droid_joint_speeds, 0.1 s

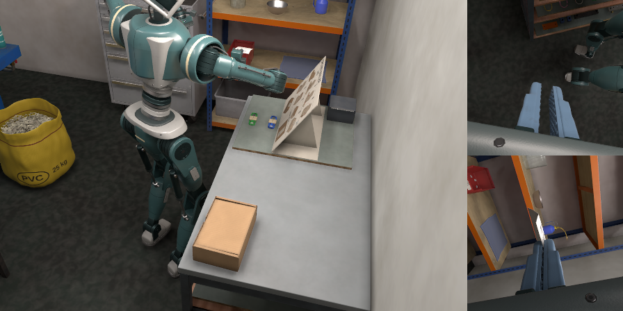R joints 64 34 -100 110 -40 -57 18, 530 -9 185, 89 45 0, 1 -1 100, 0. L joints 116 67 -118 121 112 -65 -43, 379 208 211, -1 -38 -93, -100 0 1, 12. Torso joints 478. Base. Camera -1051 -1263 1174, 60 49 -63, 65 -76 3

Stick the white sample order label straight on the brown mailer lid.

[0.00, 0.00, 0.00, 0.00, 0.00, 0.00, 0.00, 1.00, 0.00, 0.00, 0.00, 0.00, 0.00, 0.00, 0.00, 0.89, 0.000, -0.117, -0.028, -0.46]
